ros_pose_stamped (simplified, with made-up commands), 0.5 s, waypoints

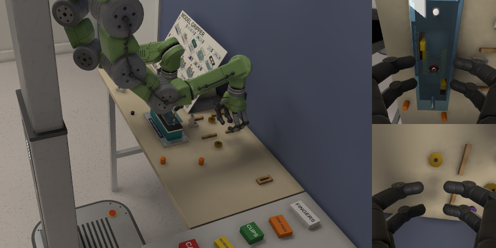R 521 -160 86, 0 0 -100, -17 99 0, 25, tips 18 -20 131, 18 20 131, -18 20 130, -18 -21 131. L 336 5 93, -1 1 -100, 100 0 -1, 49, tips 18 32 134, 18 -32 134, -18 -32 134, -18 32 133. Base. Camera -234 -1213 1050, 38 70 -60, 90 -42 8
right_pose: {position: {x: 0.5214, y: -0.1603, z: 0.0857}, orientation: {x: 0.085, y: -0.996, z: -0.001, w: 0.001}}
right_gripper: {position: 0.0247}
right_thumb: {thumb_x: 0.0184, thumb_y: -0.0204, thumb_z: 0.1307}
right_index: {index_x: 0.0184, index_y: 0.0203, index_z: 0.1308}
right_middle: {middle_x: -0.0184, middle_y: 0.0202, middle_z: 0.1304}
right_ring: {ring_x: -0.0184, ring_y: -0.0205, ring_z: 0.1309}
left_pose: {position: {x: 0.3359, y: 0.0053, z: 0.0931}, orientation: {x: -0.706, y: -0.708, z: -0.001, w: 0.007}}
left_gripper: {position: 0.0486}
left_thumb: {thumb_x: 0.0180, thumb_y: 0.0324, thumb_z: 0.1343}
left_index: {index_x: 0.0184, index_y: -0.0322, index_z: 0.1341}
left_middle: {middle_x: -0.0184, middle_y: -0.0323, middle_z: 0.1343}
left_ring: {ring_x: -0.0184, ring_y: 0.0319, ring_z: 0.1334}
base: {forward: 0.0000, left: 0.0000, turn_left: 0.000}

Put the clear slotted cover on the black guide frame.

right_pose: {position: {x: 0.5213, y: -0.1593, z: 0.0858}, orientation: {x: 0.085, y: -0.996, z: -0.001, w: 0.001}}
right_thumb: {thumb_x: 0.0184, thumb_y: -0.0203, thumb_z: 0.1307}
right_index: {index_x: 0.0184, index_y: 0.0199, index_z: 0.1306}
right_middle: {middle_x: -0.0184, middle_y: 0.0203, middle_z: 0.1308}
right_ring: {ring_x: -0.0184, ring_y: -0.0201, ring_z: 0.1310}
left_pose: {position: {x: 0.3359, y: 0.0053, z: 0.0851}, orientation: {x: -0.709, y: -0.705, z: 0.002, w: 0.000}}
left_gripper: {position: 0.0339}
left_thumb: {thumb_x: 0.0181, thumb_y: 0.0240, thumb_z: 0.1314}
left_index: {index_x: 0.0164, index_y: -0.0192, index_z: 0.1292}
left_middle: {middle_x: -0.0204, middle_y: -0.0184, middle_z: 0.1293}
left_ring: {ring_x: -0.0204, ring_y: 0.0189, ring_z: 0.1294}
base: {forward: -0.0002, left: -0.0006, turn_left: 0.000}
